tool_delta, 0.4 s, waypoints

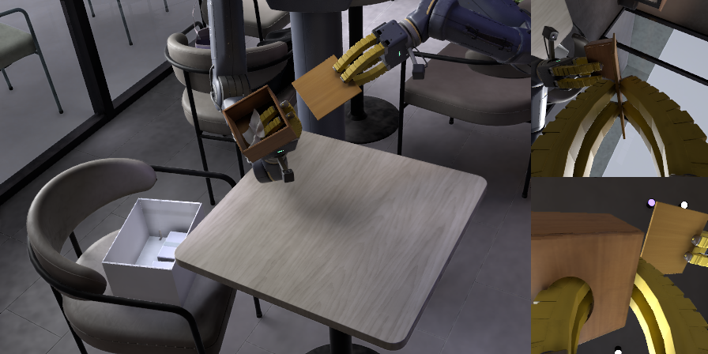R -40 782 1219, 20 -89 -40, 91 2 41, 2. L 87 714 1225, -88 35 -32, -16 -86 -49, 1. Camera 1096, -6 62 78, 99 10 0

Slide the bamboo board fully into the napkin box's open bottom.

R501499500500500500498 L486521534504497497499
